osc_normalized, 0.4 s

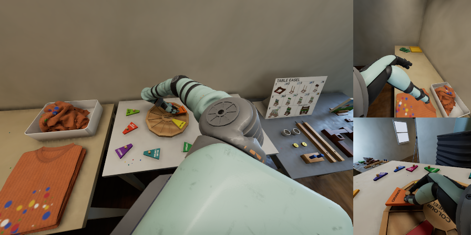R 342 -497 61, -40 -69 -60, -86 51 0, 2, tips 13 29 105, 13 51 106, 5 38 55. L 464 239 559, 59 -52 -61, -63 -77 5, 81, tips 13 10 103, 18 -89 104, 3 -89 105. Base. Head -54 50. Camera 62 -63 632, 34 -52 -78, -81 -58 4

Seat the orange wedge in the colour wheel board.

[-0.004, -0.004, -0.021, -0.021, 0.019, -0.014, 1.00, 0.000, 0.000, 0.000, 0.000, 0.000, 0.000, 0.000, 0.000, 0.000, 0.000, 0.000, 0.000, 0.000, 0.000, 0.000, -1.00, 0.000, 0.000, 0.000, 0.000, 0.000, 0.000, 0.000, 0.000, 0.000, 0.000, 0.000, 0.000, 0.000, 0.000]
